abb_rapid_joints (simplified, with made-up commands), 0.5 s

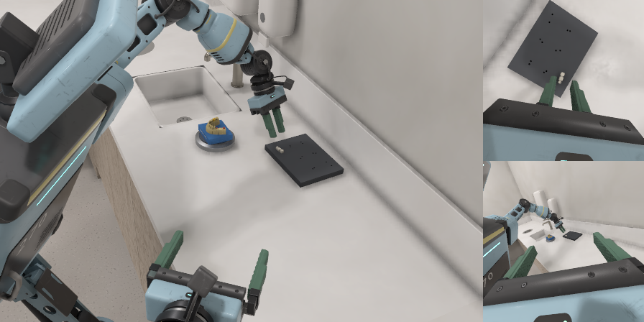R joints 76 38 -15 105 -59 72 -36, 488 -151 400, 3 100 -7, 100 -3 1, 110. L joints -4 117 -20 79 -10 38 -82, 456 633 83, 41 -22 -89, -49 -87 -1, 28. Torso joints 413. Base. Camera 604 -612 917, -16 78 -61, 97 23 5
T_ROB_R: MoveAbsJ [75.9,37.6,-14.8,104.5,-58.7,71.9,-36.1], v10, fine, tool0;
T_ROB_R: g_MoveTo 110.0;
T_ROB_L: MoveAbsJ [-4.5,116.6,-19.8,78.9,-10.1,38.2,-81.6], v10, fine, tool0;
T_ROB_L: g_MoveTo 28.0;
Set_torso [413.4];
Set_base [0.0,0.0,0.0];

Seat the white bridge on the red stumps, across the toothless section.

T_ROB_L: MoveAbsJ [-18.9,112.8,-5.5,71.4,-11.9,42.1,-87.6], v150, fine, tool0;
Set_base [0.1,-0.1,0.0];
